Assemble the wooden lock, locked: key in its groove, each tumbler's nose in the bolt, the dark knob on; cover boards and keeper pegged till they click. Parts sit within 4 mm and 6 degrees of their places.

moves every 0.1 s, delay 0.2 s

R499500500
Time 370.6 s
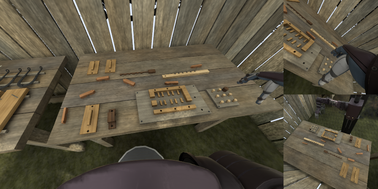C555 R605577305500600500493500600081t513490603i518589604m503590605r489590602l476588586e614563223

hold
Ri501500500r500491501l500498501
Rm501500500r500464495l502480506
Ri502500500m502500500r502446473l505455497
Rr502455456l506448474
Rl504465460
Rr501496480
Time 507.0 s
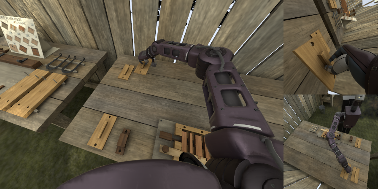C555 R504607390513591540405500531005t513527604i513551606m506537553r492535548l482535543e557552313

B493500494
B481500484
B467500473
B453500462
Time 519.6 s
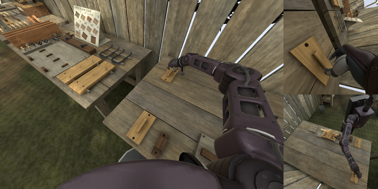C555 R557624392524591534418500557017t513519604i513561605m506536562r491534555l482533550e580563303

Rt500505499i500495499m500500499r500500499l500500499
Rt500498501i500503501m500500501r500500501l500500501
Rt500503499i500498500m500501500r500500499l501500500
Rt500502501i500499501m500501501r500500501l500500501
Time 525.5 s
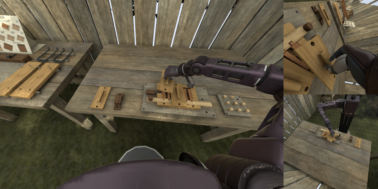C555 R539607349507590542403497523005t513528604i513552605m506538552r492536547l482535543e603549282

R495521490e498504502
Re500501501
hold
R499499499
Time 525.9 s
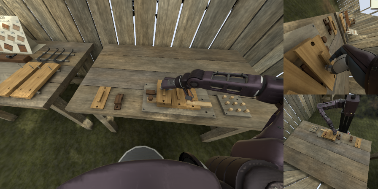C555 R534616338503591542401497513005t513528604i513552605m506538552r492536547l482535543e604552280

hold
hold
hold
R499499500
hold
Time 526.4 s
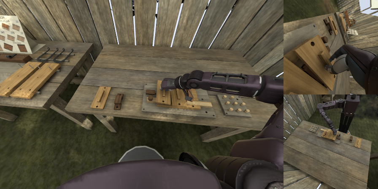C555 R534616338503591542401497513005t513528604i513552605m506538552r492536547l482535543e604552280

R499500500
R499500500
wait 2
R499506499500497499500
R500512498499494498500
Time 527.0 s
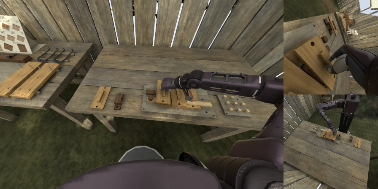C555 R534616338503591542401497513005t513528604i513552605m506538552r492536547l482535543e604552280

R501512498499495498500
R502507499
R501502499
hold
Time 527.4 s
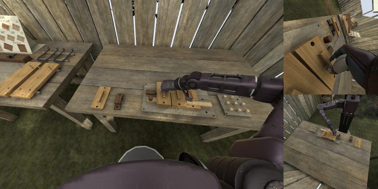C555 R535620338502591541400499508005t513528604i513552605m506538552r492536547l482535543e603553281

R500500499
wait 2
Rt500505499i501495499
Rt500501500i500500501
Rt500498500i500502500
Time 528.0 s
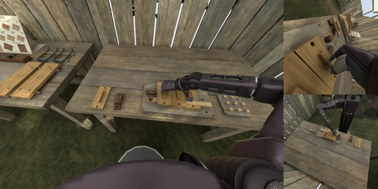C555 R535620338502591541400499508005t513528604i513553606m506538552r492536547l482535543e604553281

Rt500496500i500504500
Rt500496500i500504499
hold
Rt500497500i500501500m500499504r500499503l500500501
Rm500499505l500498504
R499495499t500498500m500498507r500498506l500499504
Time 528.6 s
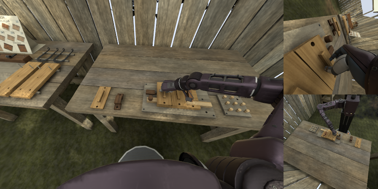C555 R535620338502591541400499508011t512524604i513557605m506538552r492536547l482535543e604553281

R499486499m499499506r500499503l500499502
R499478499m500500502l500500501
R499476499m500500502r500500502l500500501
R499482500m500500502
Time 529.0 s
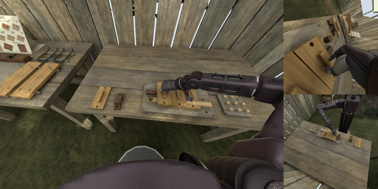C555 R535617338502591541400499508012t512522604i513557605m505536560r492534552l481533547e604552280

Rr500500503l501500503
hold
Rr500500502
R499499499
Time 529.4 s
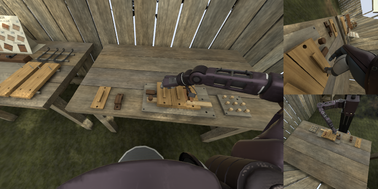C555 R535611338502591541400499508013t512522604i513557605m505536562r492534554l482533548e605551279

Ri500501500
Rt500496501i500505501m500500504
Rt500487502i501515502m499503518
Rt500476501i504524501m498520536
Rt500473498i504525498m499546538
Rt501479497i505518497m501546525
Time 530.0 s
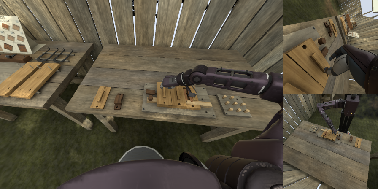C555 R535611338502591541400499508019t512518605i513563607m505536567r492534556l482533550e605551279

Ri504509497m502536508
Rm501517501
Rm500508500
R496500499t500504501i501496500m500493500
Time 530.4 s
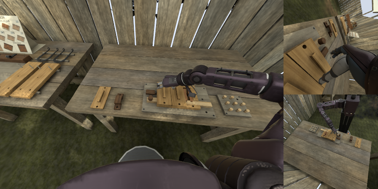C555 R535611338502591541400499508081t513491604i518587605m505582605r492534556l482533550e605551279

R484500500498500500500t500511501i501489500m500489500
R468500500496500500500t499515501m500489500e483493524
R453499501495500500500t499513500m500489500
R444499501494500500500t500511500i500493499m500488500
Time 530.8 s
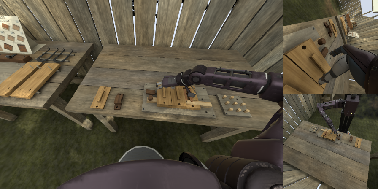C555 R533611338502592540400499508076t513494604i520581607m505582606r492534556l482533550e604550281

R440499501493501500500t500512500i500489500m500488500
R440500500493501500500t500506500i500488500m500490500
R440499500493501501500t500504500i500495500e455499534
R440499500493500501500t500503500i500496500e452499531
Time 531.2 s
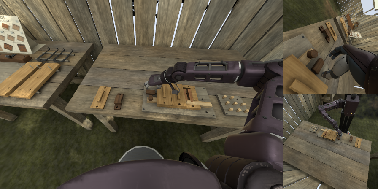C555 R514611338502595532400500508047t513509605i520570605m505568606r492534556l482533550e591548295

R439499500493500501500t500503500e448499528
R440499500494500501500t500501500m500498500e449500523
R440499500494501501500t501509498i499495499m500495498r500500499l500500499
R441499500494501501500t500502500i499500500m500500499r499500500l500499500
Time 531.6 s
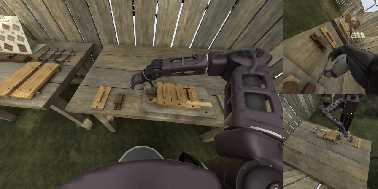C555 R490612339502597523400500509036t513514605i520563606m505562606r492534556l482533550e572548308

R440499500493501501500i500501500m500501500
R440499500494500501500m500503501
R439499500494500501500
R440500500494501501500
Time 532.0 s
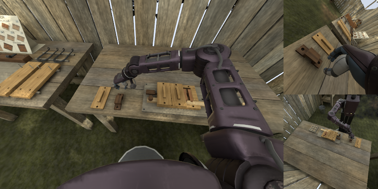C555 R467611339501599514401500510030t513518604i519561605m505561605r491534555l482533550e551550315

R442505500494501501500
R446511501494501501500
R461520500496500501500e456531488
R478525500e474531489
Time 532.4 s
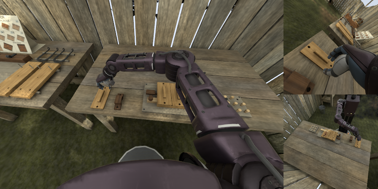C555 R444612339500600504401500511033t513517605i520562605m505562605r491534555l482532550e529556315

R493520500500500500500
hold
hold
hold
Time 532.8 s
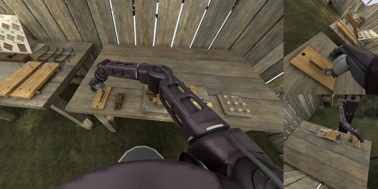C555 R433620339500600500401500511033t513517605i520562605m505562605r491534555l482532550e516566310

hold
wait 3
R501499499
hold
hold
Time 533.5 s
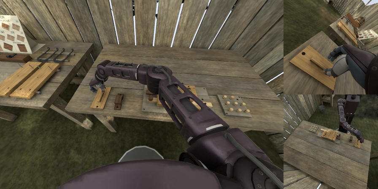C555 R433620339500600500401500511033t513517605i520562605m505562605r491534555l482532550e516567311

hold
R498511497t500501500i500499500m500499500
R496521496t500506499i500497499m500498499r501500499
R496527495t500502500i500497500m500497500r501500500
R498523497t500505500m500498500
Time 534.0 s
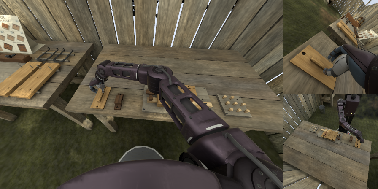C555 R433621339500600500401500511033t513517605i520562605m505562605r491534555l482532550e516567310

R500515498t500499500i500501500m500501500
Ri500499500m500499500
hold
Rt500504500i500496500m500496500
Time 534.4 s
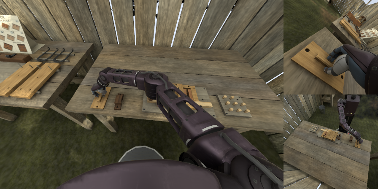C555 R432630338500600500401500511026t513521604i520559605m505560605r492534555l482532550e514573308

Ri500496500m500496500
Ri500496500m500496500
Rt500504500i500496500m500496500
Rt500503500i500496500m500496500
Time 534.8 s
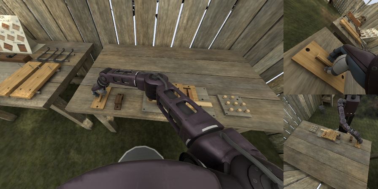C555 R432631338500600500401500511021t513523604i520556605m505556605r492534555l482532550e514573308

Rt500503500i500495500m500496500
Rt500504500i500495500m500495500
Rt500501500i500499500m500499500
Rt500506498i499498499m500499499r499500499l500501499
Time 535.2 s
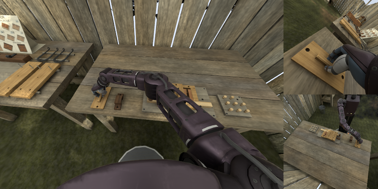C555 R432631338500600500401500511014t513526605i520552606m505552605r492534555l482532550e514573308

Rt501511496i499497498m500497498r500500497l501500498
R499498499
R499485499t501510497i499495498m500495498l501500498
R500469499r500500498l501500498
R503453499i499494499r500500498
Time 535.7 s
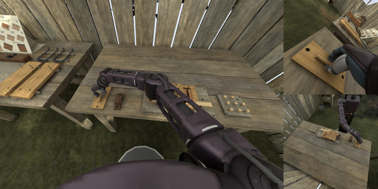C555 R432630338500600500401500511012t513527604i520552605m505552605r492534553l483532548e514573308

R508446499r499500498l500500498
R524453498
R542467498r500500498l500500498
R556483498
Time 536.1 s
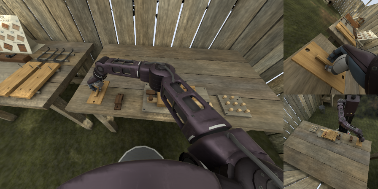C555 R434612338500600500401500511012t513527604i520552606m505552605r492534551l483533546e518564312

R561493498e562495505
R562499498r500501498l500501499e562496500
R562501497
R562501497
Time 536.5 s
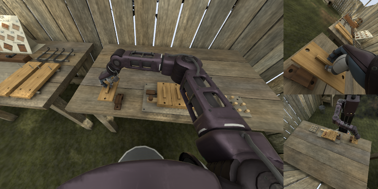C555 R455606337500600500401500511012t513527604i520552606m505552605r492534549l483533544e538559315

R562501497
R562500498
R562500497e552500479
R561501497e551498475
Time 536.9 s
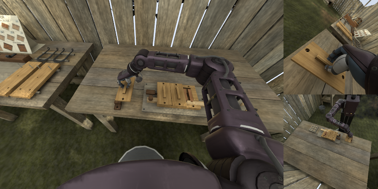C555 R480606336500600500401499511012t513527604i520552606m505552605r492534548l482534544e562559312

R561501497e547498473
R561501497
R561500498
R561499498
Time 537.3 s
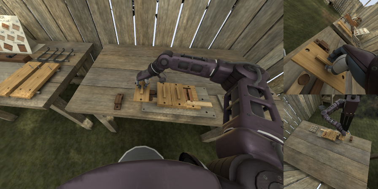C555 R504606336500600500401500511012t513527604i520552606m505552605r492534548l482534544e582559303

R561499498
R561499497
R561500497e527496466
R561500498e523495468
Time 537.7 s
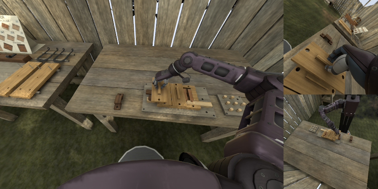C555 R528606335500600500401500511012t513527604i520552606m505552605r492534548l482534544e596559290

R560500498e518494473
R560499498
R560500498500499500500
R560505498
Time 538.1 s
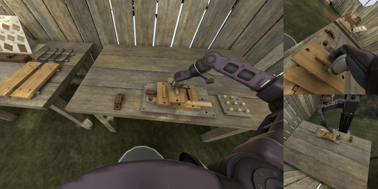C555 R552607334500600500401500511012t513527604i520552606m505552605r492534548l482534544e605558278

R555512498
R539521498500500499500r499501499l500501499
R521527499
R507520500
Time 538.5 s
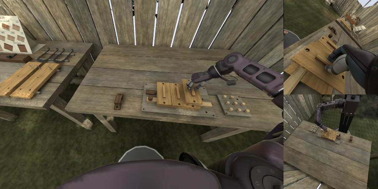C555 R575609334499600500401499510012t513527604i520552606m505552605r492534548l482534544e609558270

R501508500
R499500499
hold
hold
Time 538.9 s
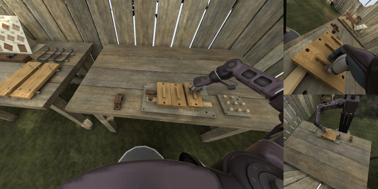C555 R579616334499600500401499510012t513527604i520552606m505552605r491535547l482535543e609560270

hold
hold
R498499500
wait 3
R498506500499500502500
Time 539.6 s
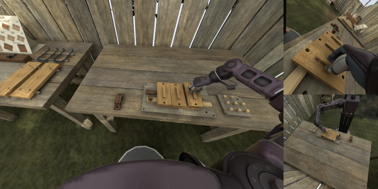C555 R578616334500600500401500510012t513527604i520552606m505552605r491535547l482535543e609560270

R498512500498501505500
R496512500
R496507500
R496502499
R498500499
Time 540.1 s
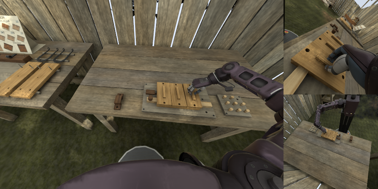C555 R578620334495600498401495511012t513527604i520552606m505552605r491535547l482535543e608562271

hold
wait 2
R500500499
R500500499500501500500
hold
